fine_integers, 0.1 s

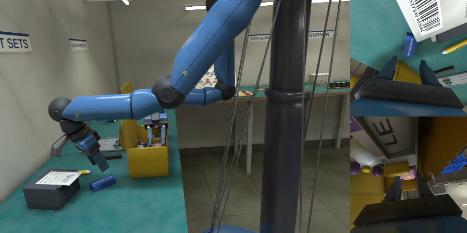R 368 -2 100, -1 71 -70, -100 -1 1, 40. L 560 112 87, -29 -24 -93, 65 -76 0, 60. Base. Camera 302 853 449, -1 -96 -28, -100 3 -6
36829,-190,10014,-17652,17525,7440,3989,56002,11185,8744,27764,10353,-5420,6032,0,0,0

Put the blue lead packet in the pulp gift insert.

36718,-215,12544,-17651,17513,7427,3989,56017,11174,8769,27764,10352,-5419,6032,7,8,1
